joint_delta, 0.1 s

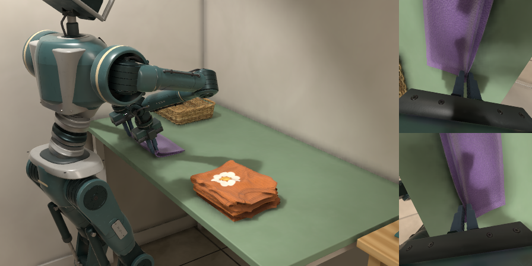R joints 78 12 -119 115 -134 74 40, 335 -8 830, 32 2 -95, 92 -24 31, 7. L joints 63 55 -99 121 40 -68 155, 390 210 829, 32 1 -95, -92 24 -31, 8. Torso joints 446. Base. Camera -793 -1355 1579, 67 65 -36, 69 -72 -1

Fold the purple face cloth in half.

R500499502501505501499540 L500502500503501497500540
